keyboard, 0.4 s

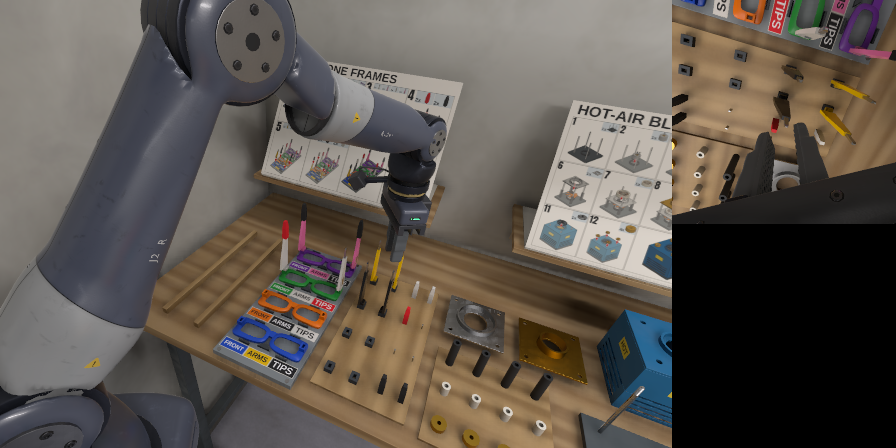R 140 396 522, 0 100 0, -16 0 99, 22. Camera 568, 4 55 83, 100 -8 0

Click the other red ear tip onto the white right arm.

> d37 f32 s18 e16
